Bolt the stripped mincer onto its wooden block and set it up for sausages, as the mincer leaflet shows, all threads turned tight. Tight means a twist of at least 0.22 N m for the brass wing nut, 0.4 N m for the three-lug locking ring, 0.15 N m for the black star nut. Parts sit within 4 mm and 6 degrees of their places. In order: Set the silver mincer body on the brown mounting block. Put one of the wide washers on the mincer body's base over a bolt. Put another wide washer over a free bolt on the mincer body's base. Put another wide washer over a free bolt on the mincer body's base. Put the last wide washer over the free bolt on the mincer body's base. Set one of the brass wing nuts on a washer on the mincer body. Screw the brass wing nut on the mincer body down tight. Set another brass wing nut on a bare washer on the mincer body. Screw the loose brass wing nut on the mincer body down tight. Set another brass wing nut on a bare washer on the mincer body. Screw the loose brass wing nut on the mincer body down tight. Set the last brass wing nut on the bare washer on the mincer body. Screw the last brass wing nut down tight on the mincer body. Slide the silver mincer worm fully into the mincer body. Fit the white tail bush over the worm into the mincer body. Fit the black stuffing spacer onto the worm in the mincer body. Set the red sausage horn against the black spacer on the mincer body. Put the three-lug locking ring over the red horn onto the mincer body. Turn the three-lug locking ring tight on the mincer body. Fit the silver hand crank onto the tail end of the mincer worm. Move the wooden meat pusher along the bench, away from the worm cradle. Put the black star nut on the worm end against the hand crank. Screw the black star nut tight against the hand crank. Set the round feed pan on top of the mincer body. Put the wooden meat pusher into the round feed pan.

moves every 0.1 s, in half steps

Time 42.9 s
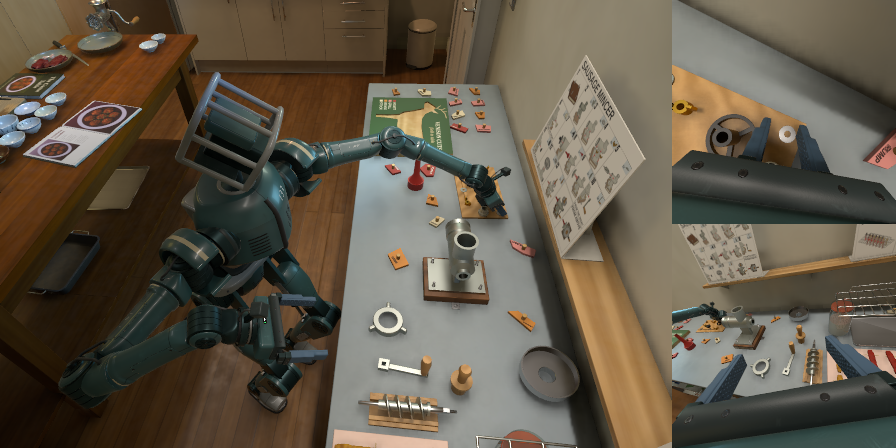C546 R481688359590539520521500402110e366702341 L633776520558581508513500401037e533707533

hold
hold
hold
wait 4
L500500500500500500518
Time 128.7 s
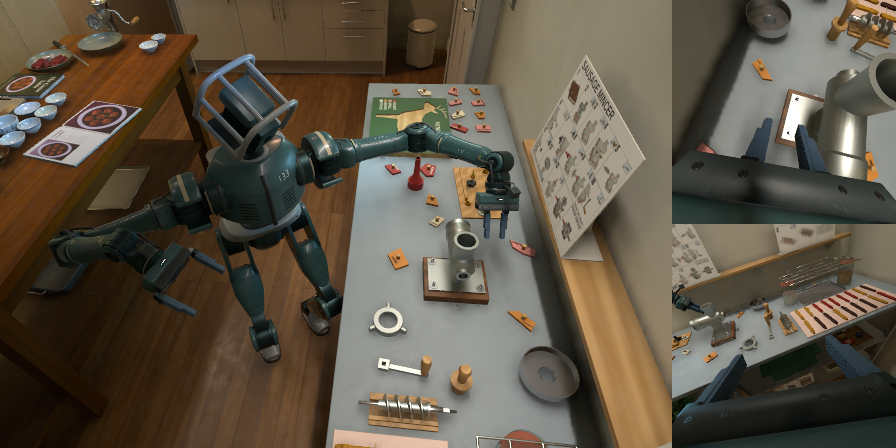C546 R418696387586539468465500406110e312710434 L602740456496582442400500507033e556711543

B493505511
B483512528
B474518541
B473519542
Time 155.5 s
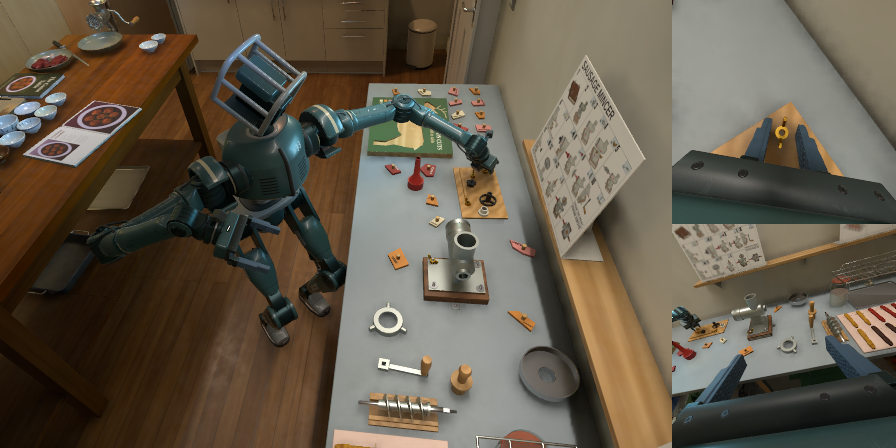C546 R452696416591539489488500401110e337710437 L634776575544582536563500423034e550717598

hold
L500500500
L500500500500500500476
hold
hold
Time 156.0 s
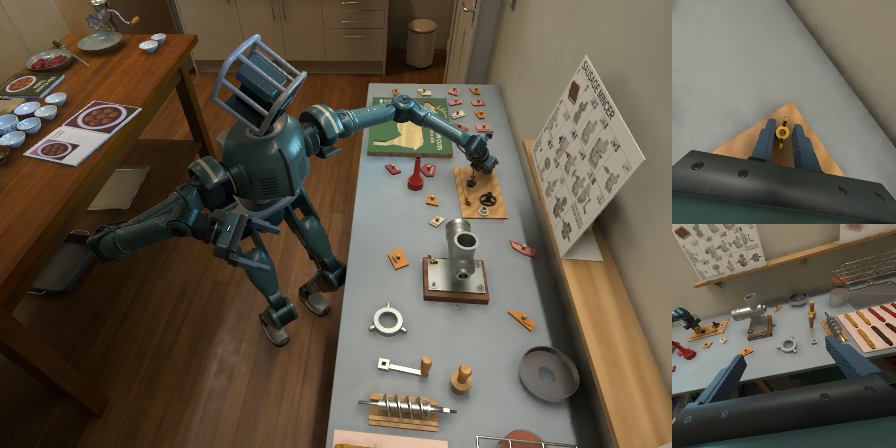C546 R452696416591539489488500401110e337710437 L634776575544582536563500423019e550717598

hold
hold
hold
L500500500500500500492
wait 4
L498478498
L491454493500502500500
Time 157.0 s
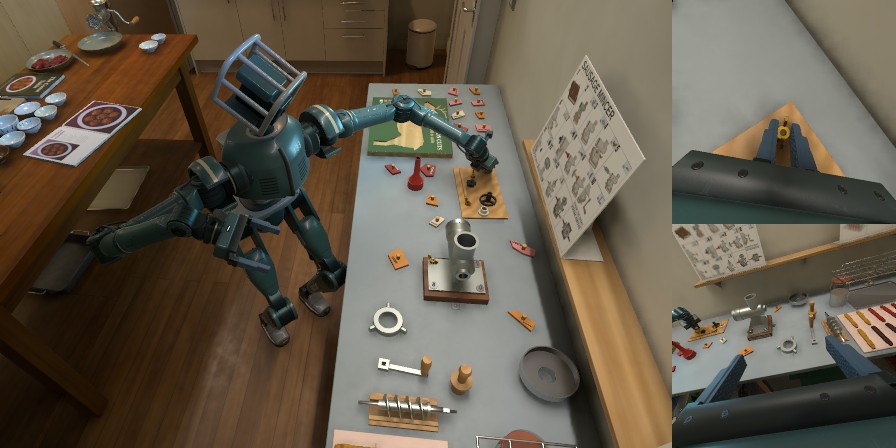C546 R452696416591539489488500401110e337710437 L634775575545582536563500423017e549717599

L470436473498508500500
L447430452498516500500
L428432439500520500500
L421442432500522502500
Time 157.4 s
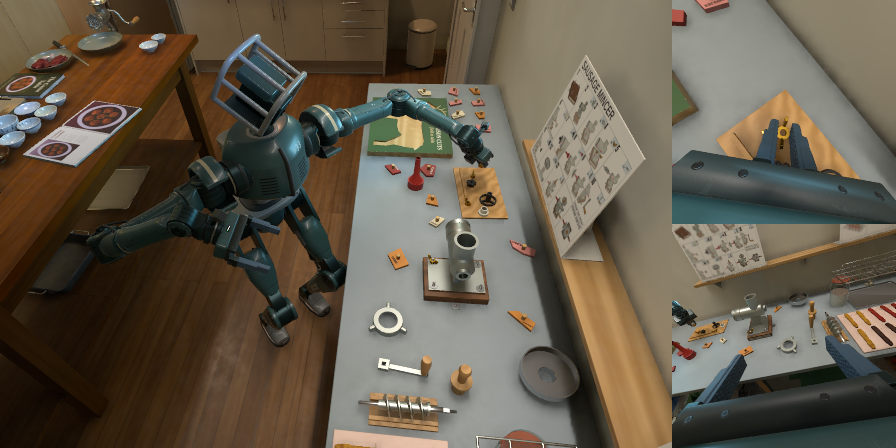C546 R452696416591539489488500401110e337710437 L624761566548582531555499417017e546714605

L418454423499524504500
L417466417499526506500
L418478413499526508500
L419492407501528508500
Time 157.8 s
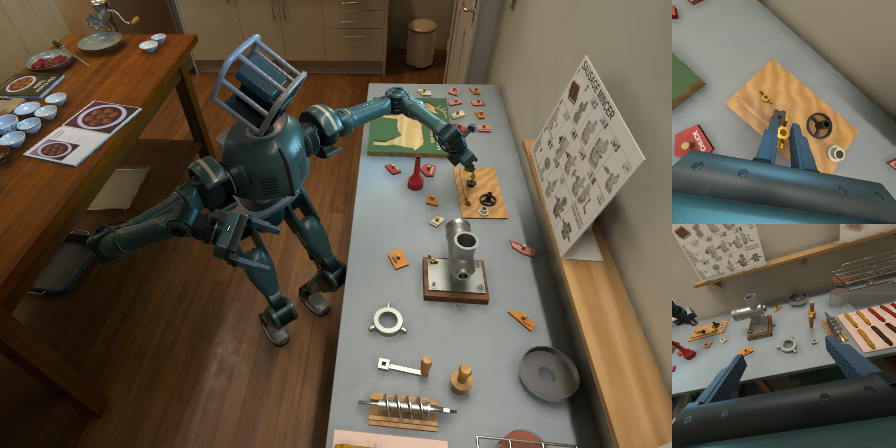C546 R452696416591539489488500401110e337710437 L606753549551584521539500408017e546713605

L421504403502528510500
Re500502500 L422512401502528510500e525500455
L421512403502528510500
L421512403502528510500
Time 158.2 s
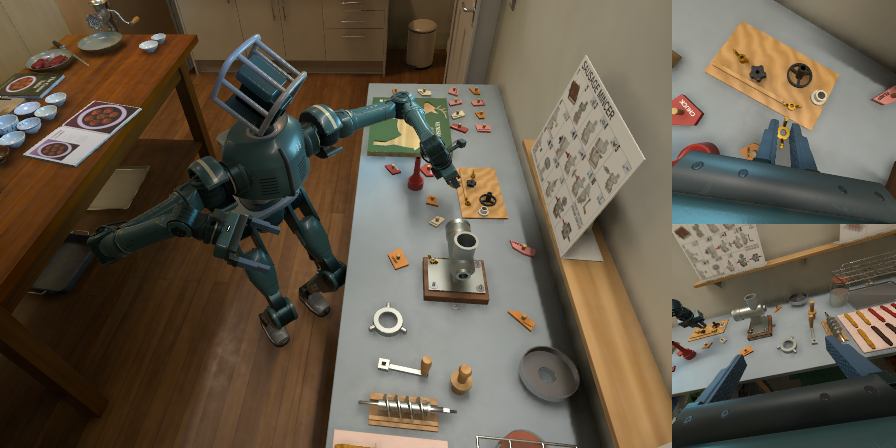C546 R452696416591539489488500401110e337710436 L590754529549586512519504402017e551714596

L422514401502528510500
L428512400501526510500
L435508395501526506500e523500414
L443504391500524502500e518498406
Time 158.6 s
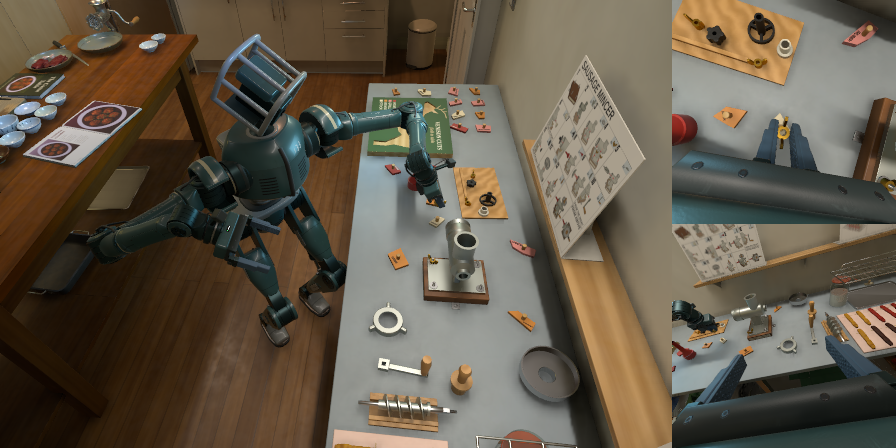C546 R452696416591539489488500401110e337710436 L574757508545589505499506400017e556715580

L453500384496522497500e513496401
L463498383495520495500
L469496380495520493500
L471496380495518493500
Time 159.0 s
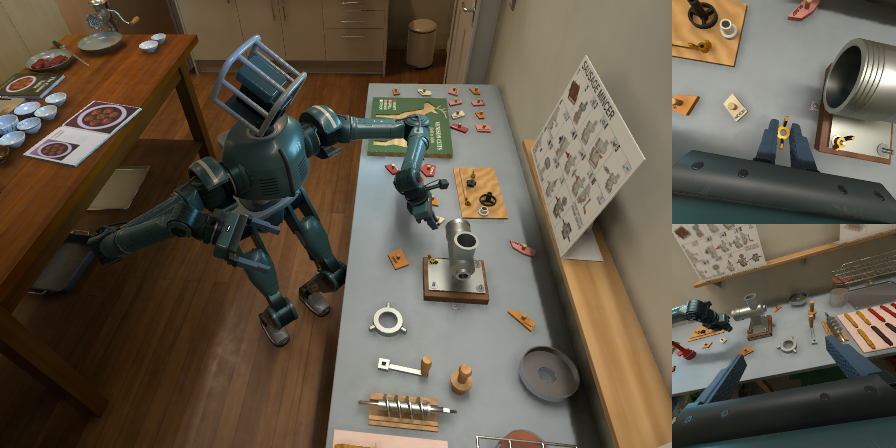C546 R452696416591539489488500401110e337710436 L565756483547588496484504401017e557714558

L471496380493518493500
L472494378493518491500
L473494381493518491500
L473496385493518491500
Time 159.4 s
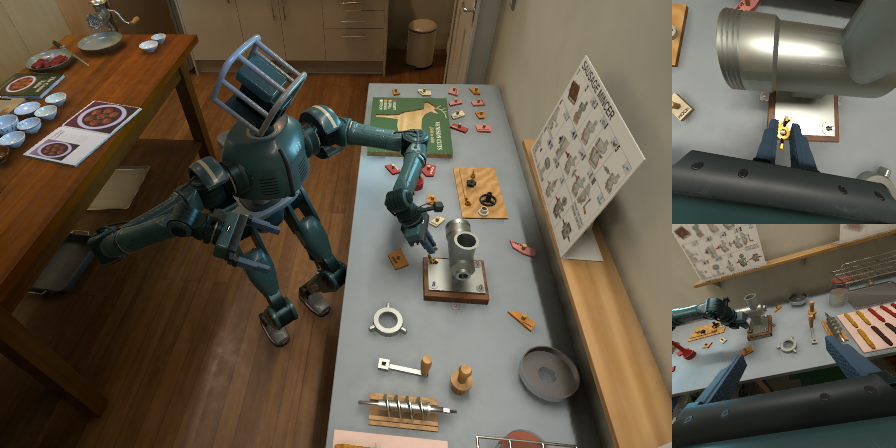C546 R452696416591539489488500401110e337710436 L559755457551585486472501404017e552714537

L477500399495516493500
L480504418495514493500
L490516448
L496528475498504498500
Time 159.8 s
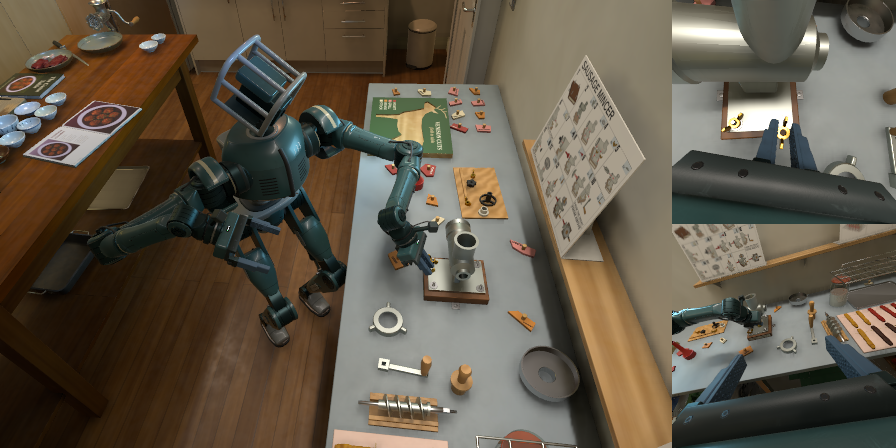C546 R452696416591539489488500401110e337710436 L555757440553582479463500407017e546715524

L501522492
L502508500
hold
hold
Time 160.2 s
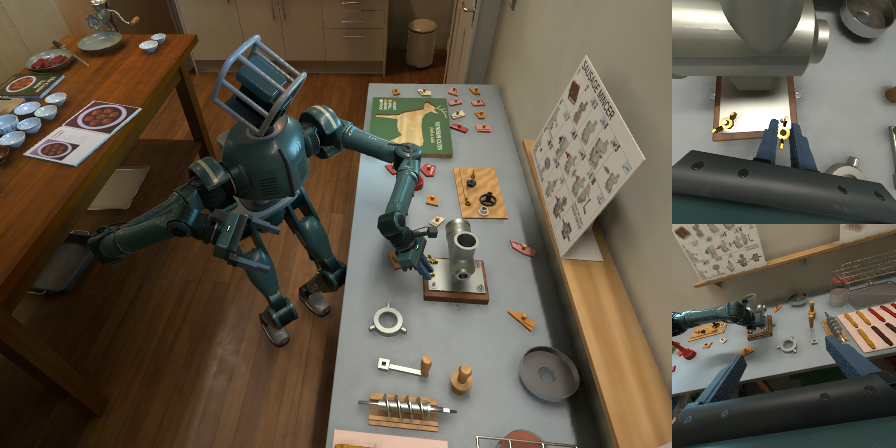C546 R452696416591539489488500401110e337710436 L555759439553582478462500407017e546716523

L500500500
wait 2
L515504494
L530510488
L528518488
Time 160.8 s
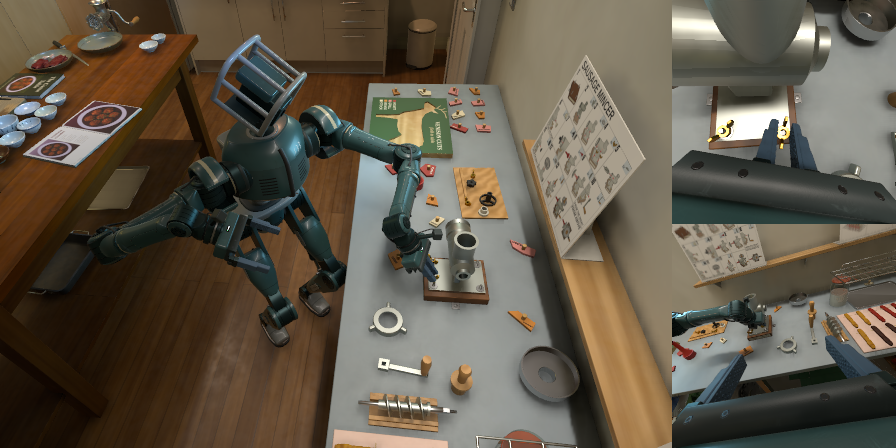C546 R452696416591539489488500401110e337710436 L559761437553582479462500407017e545717523

L517522492498500500500
L507522497
L502518498
L500510500
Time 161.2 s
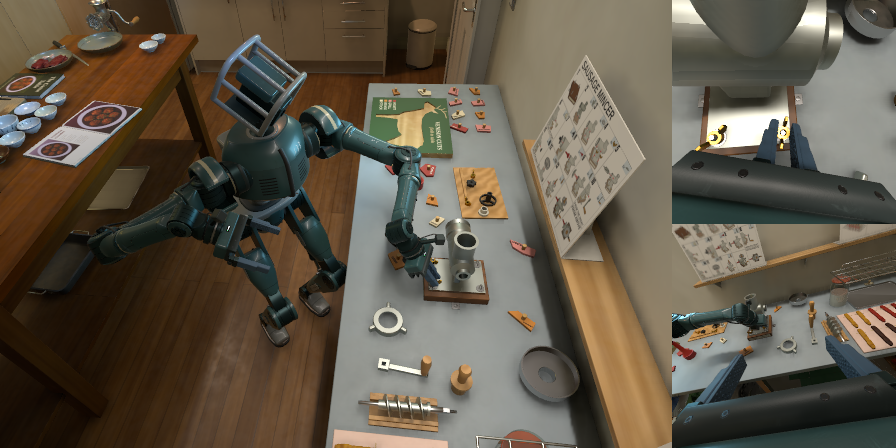C546 R452696416591539489488500401110e337710436 L560765436553582478462500407017e545719522

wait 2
L500500500
L500502500
L500508500
L500516500
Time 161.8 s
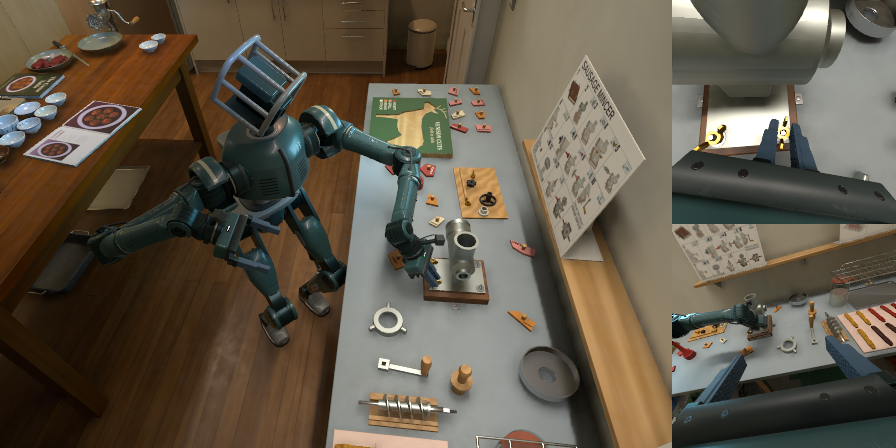C546 R452696416591539489488500401110e337710436 L560766436553582478462500407017e545720522

hold
hold
hold
L500500500
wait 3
L500500500500500500540
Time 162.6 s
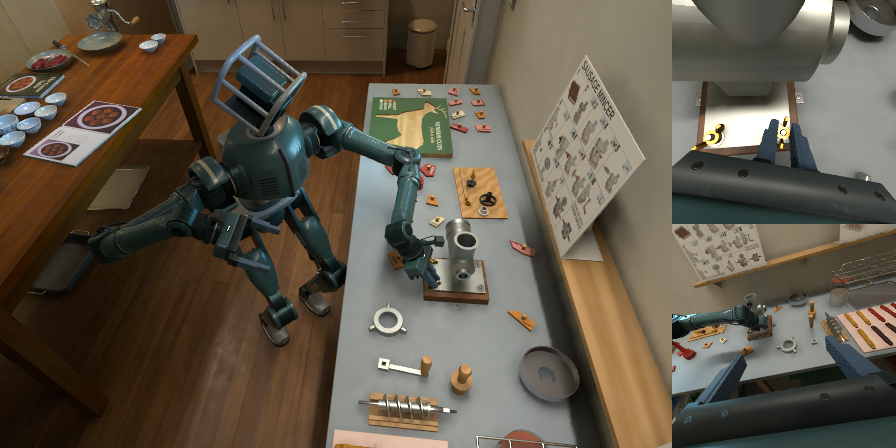C546 R452696416591539489488500401110e337710436 L560767436553582478462500407017e545720522

L500500500500500500540
L500500500500500500540
L500500500500500500540
L500500500500500500538
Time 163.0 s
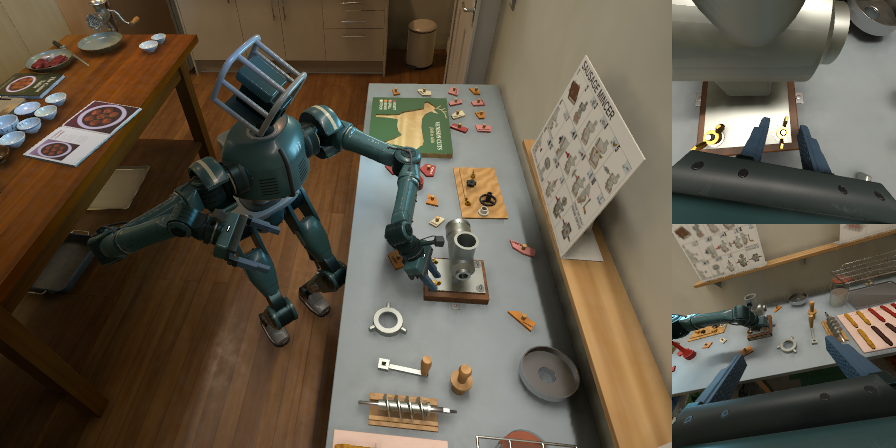C546 R452696416591539489488500401110e337710436 L560767436553582478462500407044e545720522

hold
hold
hold
hold
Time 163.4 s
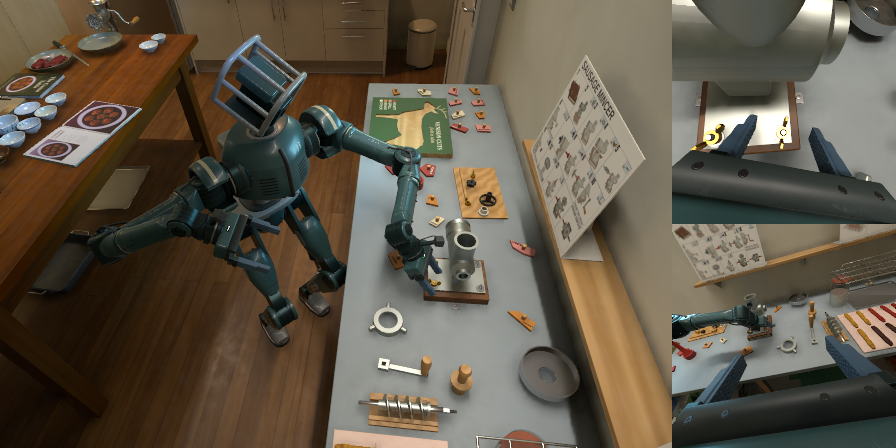C546 R452696416591539489488500401110e337710436 L560767436553582478462500407073e545720522

hold
L499500496
L494498487
L489496480
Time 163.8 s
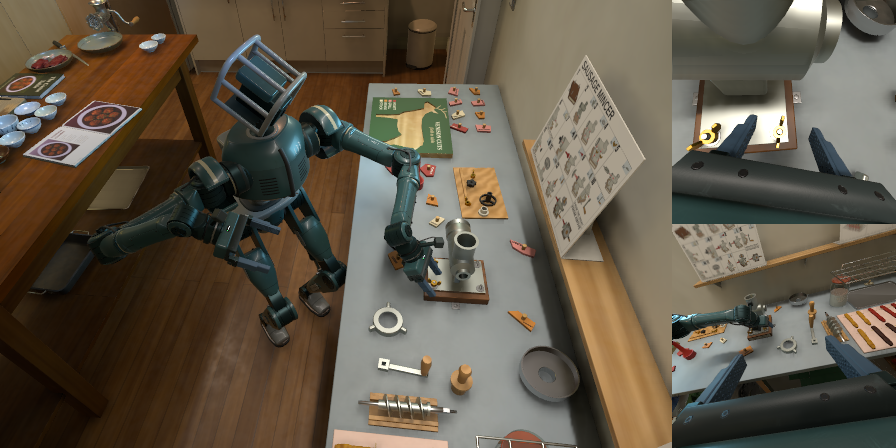C546 R452696416591539489488500401110e337710436 L559766434553582478462500407073e544720521

L487496476
L497498477
L517500478
L528500476
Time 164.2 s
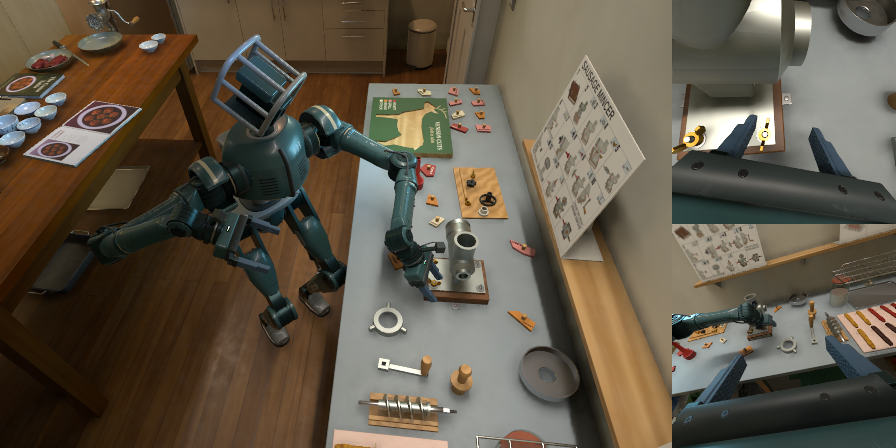C546 R452696416591539489488500401110e337710436 L560766430553582478462500407073e541720517

L517500466
L496500459
L480500459500502500500
L468500469
